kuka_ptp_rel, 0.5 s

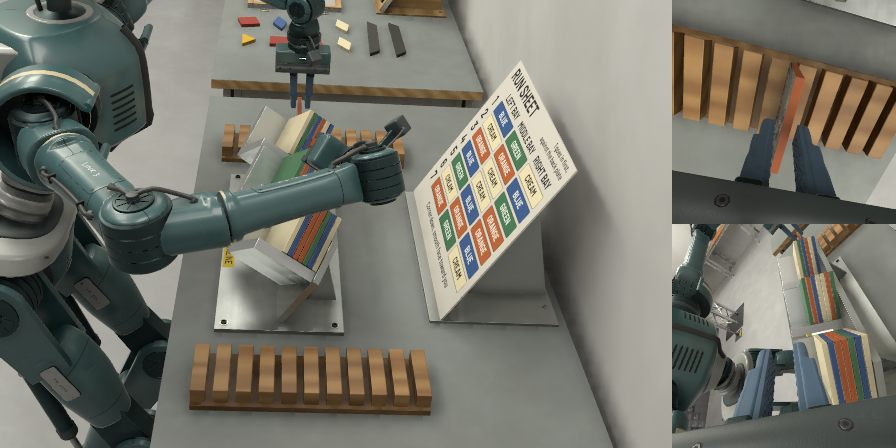R joints 95 61 -87 81 -23 92 -43, 444 -227 308, -29 86 -42, 82 0 -57, 18. L joints 114 71 -120 106 95 -81 123, 421 375 120, 0 0 -100, -100 -2 0, 18. Torso joints 380. Base. Camera 376 -1442 982, 6 84 -54, 100 -3 7

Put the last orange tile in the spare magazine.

R: PTP_REL {A1 0.02, A2 0.02, A3 0.00, A4 0.08, A5 -0.01, A6 -0.04, A7 0.04}
L: PTP_REL {A1 -2.80, A2 -0.26, A3 -0.63, A4 -0.30, A5 -1.55, A6 3.02, A7 0.15}
